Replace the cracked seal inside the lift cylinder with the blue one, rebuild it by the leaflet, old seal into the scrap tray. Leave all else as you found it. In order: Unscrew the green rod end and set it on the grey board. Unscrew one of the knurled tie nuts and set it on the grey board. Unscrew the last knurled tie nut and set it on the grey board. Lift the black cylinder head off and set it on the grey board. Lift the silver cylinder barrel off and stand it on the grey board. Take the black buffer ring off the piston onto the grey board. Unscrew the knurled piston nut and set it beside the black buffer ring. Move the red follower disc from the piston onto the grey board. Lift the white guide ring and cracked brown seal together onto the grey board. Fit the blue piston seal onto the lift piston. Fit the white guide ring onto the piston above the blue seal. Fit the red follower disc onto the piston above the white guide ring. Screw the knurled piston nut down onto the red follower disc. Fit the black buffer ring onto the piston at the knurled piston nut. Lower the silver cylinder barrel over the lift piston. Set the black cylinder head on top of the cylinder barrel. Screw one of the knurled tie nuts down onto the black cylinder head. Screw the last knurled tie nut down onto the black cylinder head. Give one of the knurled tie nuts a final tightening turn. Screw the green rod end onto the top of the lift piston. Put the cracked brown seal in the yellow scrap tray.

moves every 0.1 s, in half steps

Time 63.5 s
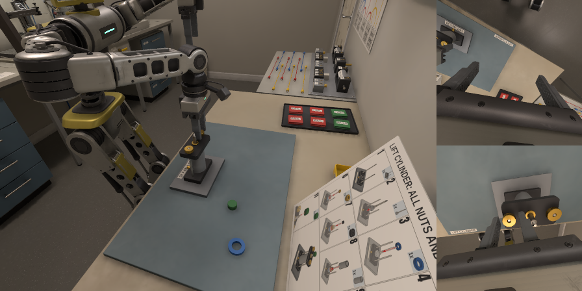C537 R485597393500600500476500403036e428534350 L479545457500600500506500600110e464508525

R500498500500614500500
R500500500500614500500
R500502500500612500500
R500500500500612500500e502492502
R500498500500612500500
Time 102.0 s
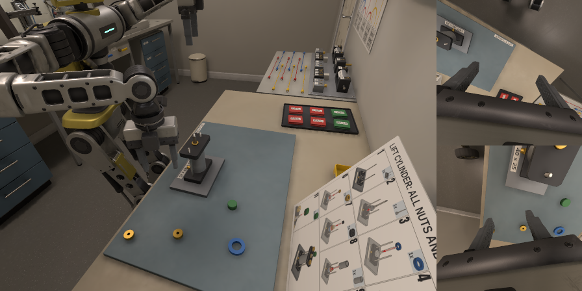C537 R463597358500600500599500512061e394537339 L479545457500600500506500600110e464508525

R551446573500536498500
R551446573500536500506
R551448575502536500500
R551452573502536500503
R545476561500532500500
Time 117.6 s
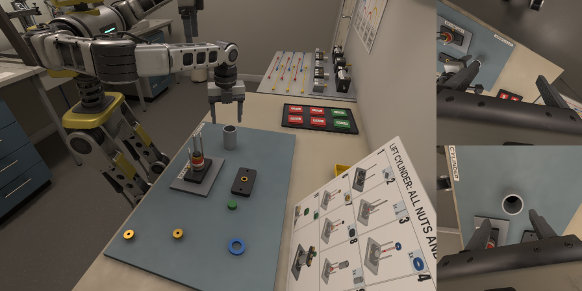C537 R506600416500600500600500505072e449534370 L479545457500600500506500600110e463507525

R448450429500480500477
R445452427500480502500
R445452425500478502491
R445452425500478502500
R447456425500478502495
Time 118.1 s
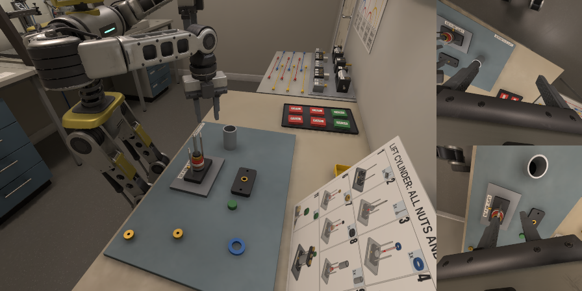C537 R492587397501600500597499524040e431530353 L479545457500600500506500600110e463507525

R453480434500482502500
R463506448500486502500e449504470
R479524472500492500500e470502484
R494526491
R500518500
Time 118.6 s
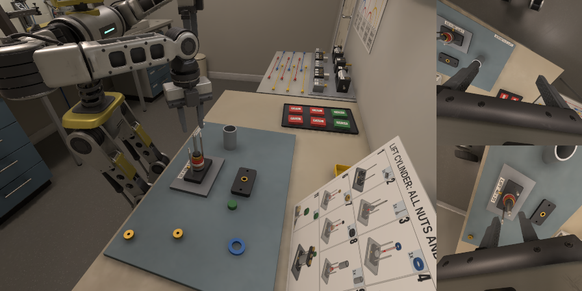C537 R482586384500600500593499536035e420530346 L479545457500600500506500600110e463507525

hold
R500502500
hold
R500502500
R500510500
R498522500
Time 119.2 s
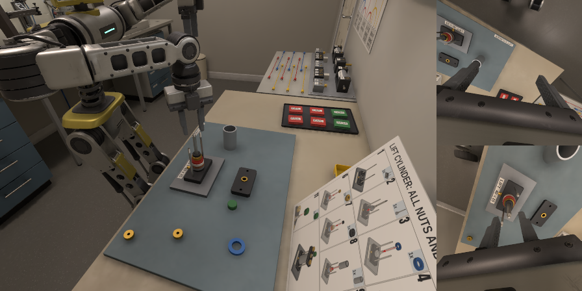C537 R482589384500600500593500536035e421531346 L479545457500600500506500600110e463507525

R498538500
R500550500
R500558500
R500558500
R500552500500500500500
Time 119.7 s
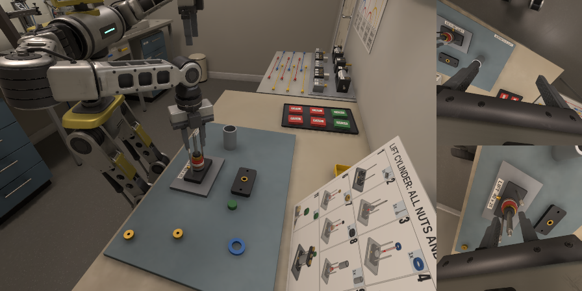C537 R482603384500600500593500536035e421535346 L479545457500600500506500600110e463507525

R500544500
R500532500
R500520500
R500510500
hold
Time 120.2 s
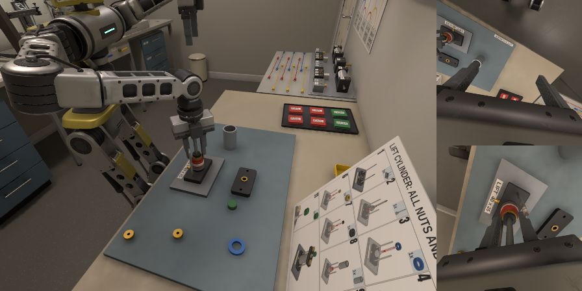C537 R482609384500600500593500536035e422537347 L479545457500600500506500600110e463507525

R500500500
hold
hold
R502498502
R502498502500500500465
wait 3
R500498500
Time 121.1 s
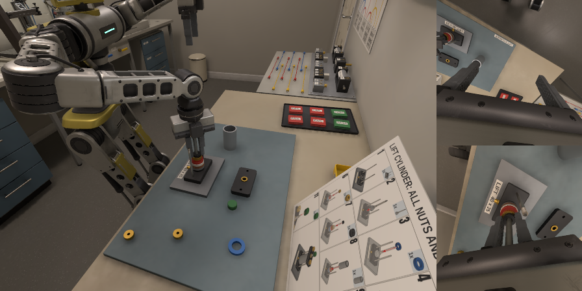C537 R482609384500600500593500536023e423537347 L479545457500600500506500600110e463507525

R500492500
R500486500
R500478500
R500470500
R500454500
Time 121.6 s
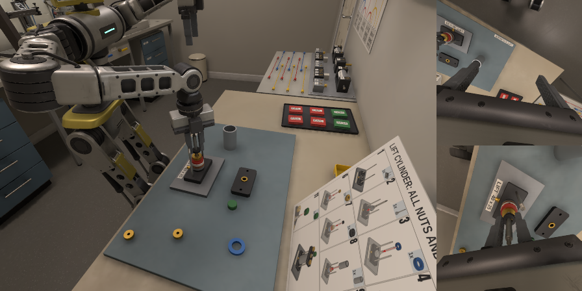C537 R482604384500600500593500536022e422536347 L479545457500600500506500600110e463507525

R500440500
R500434500
R500438500e496476499
R500452500
R500468500
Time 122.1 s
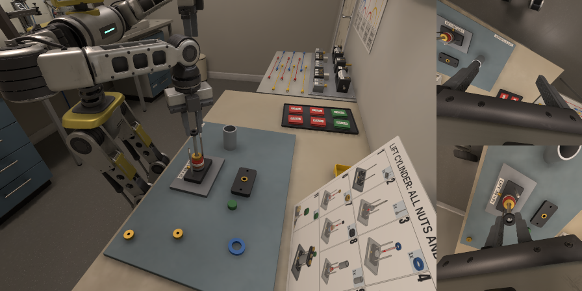C537 R482589384500600500593500536022e421531346 L479545457500600500506500600110e463507525

R500486500
hold
hold
R500486498
R496474491500504500500
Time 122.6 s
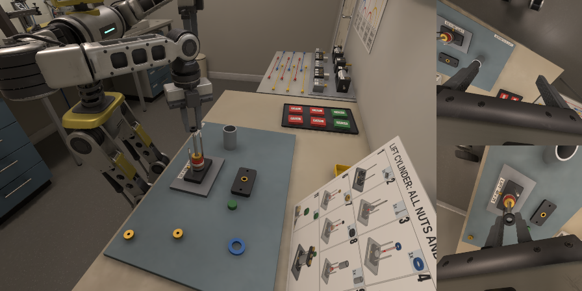C537 R482586384500600500593500536022e421530346 L479545457500600500506500600110e463507525

R484470468500526500500
R470476443500548500500
R459492425500566500500
R454512418500574502500
R454530418500578502500
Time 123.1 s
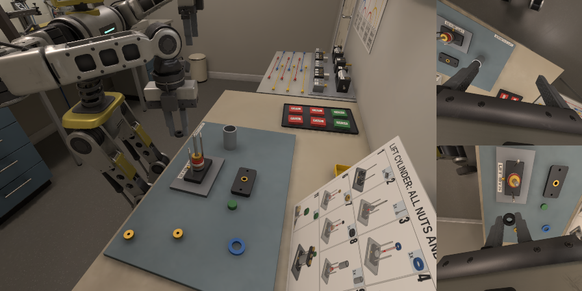C537 R474582369500600501600500491022e408532341 L479545457500600500506500600110e463507525

R458544421500580502500
R463558428498580500500
R465568436498580500500
R470574445500576500500
R471580448500574500500
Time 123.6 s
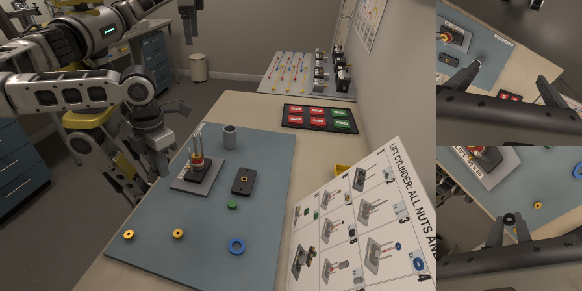C537 R464598351499600501567501426022e393536339 L479545457500600500506500600110e463507525

R473582450498572500500
R474584452498570500500
R478582457500566500500
R480580464500558500500
R488566477498536498500
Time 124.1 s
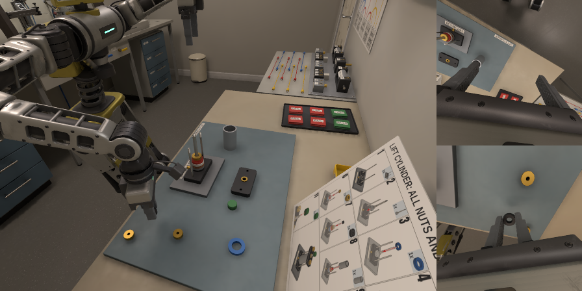C537 R457620339499600501511501401022e391538339 L479545457500600500506500600110e463507525

R494550491
R498532498500502500500
R500520500
hold
R500502500500498500517
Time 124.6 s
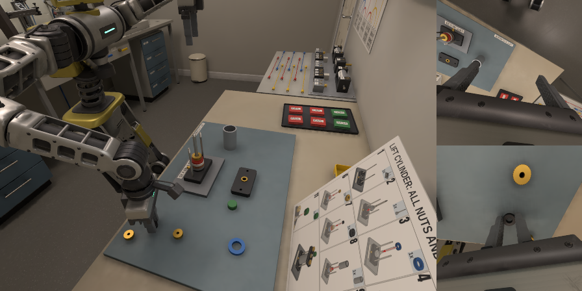C537 R456628337499600500505500400022e393540339 L479545457500600500506500600110e463507525

hold
R500500500500500500500
hold
hold
hold
R500486500
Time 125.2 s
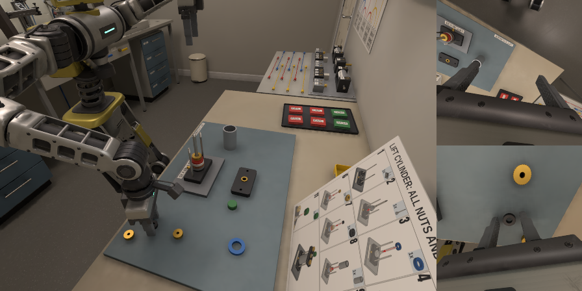C537 R456628337500600500506500400039e393540339 L479545457500600500506500600110e463507525

R502468500
R503450505500502500500
R504436509500510500500
R512426523500534500500
R520420536500558500500
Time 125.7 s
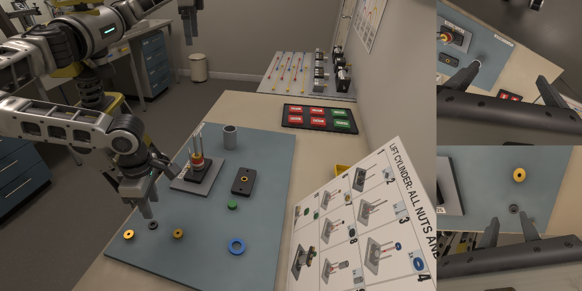C537 R458614340500600500494500400039e389538339 L479545457500600500506500600110e463507525

R526416546500570500500
R527416550500574500500
R529418552500576502500
R529420554500576502500
R534426559500578500500
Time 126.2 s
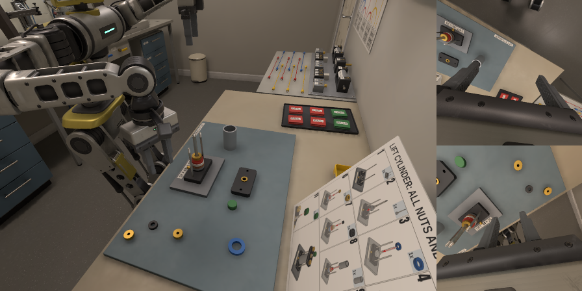C537 R466590354500600500428500431039e395536339 L479545457500600500506500600110e463507525

R536434566500582500500
R541448575500584500500e563482514
R544460581500584500497e568476517
R545474586500582500500e573482522
R545490584502578500500e572490526
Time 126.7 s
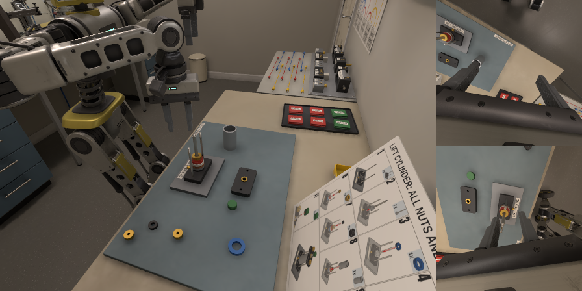C537 R476579373500600499400500492036e412532343 L479545457500600500506500600110e463507525

R538518568502560500500
R526540548500540500500
R512542523500522500500
R503532507
R500516500
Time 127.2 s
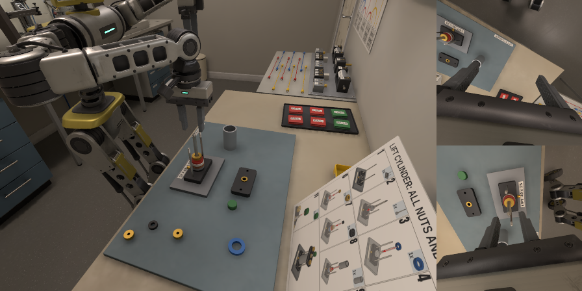C537 R482587384499600500403499525036e421533346 L479545457500600500506500600110e463507525

R500506500
hold
hold
R500510498500498498500
R498524498500496498500
R498542500500496500500
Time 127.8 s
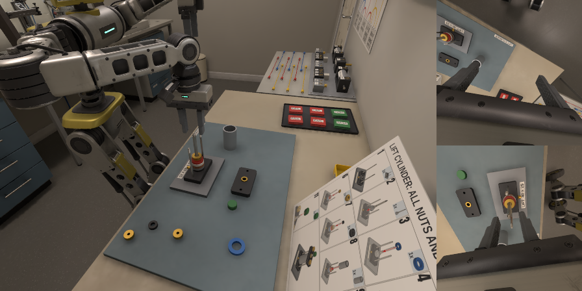C537 R482589384500600500403500524036e421534346 L479545457500600500506500600110e463507525

R500554500
R502560500
R500560500
R500556500
R500548500
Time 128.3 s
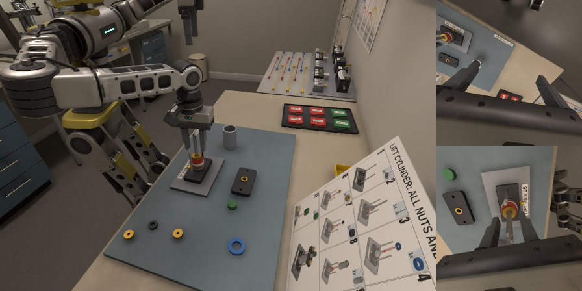C537 R482603384500600500403500523036e422539347 L479545457500600500506500600110e463507525

R500534500
R500522500
R500510500
hold
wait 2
R500500500
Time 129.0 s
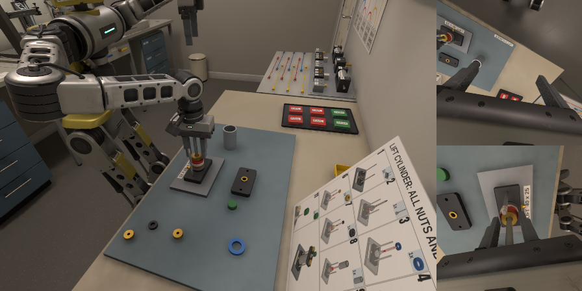C537 R482610384500600500403500523036e422541347 L479545457500600500506500600110e463507525

R500500500500500500463
hold
hold
hold
R500500500500476500500e502492500
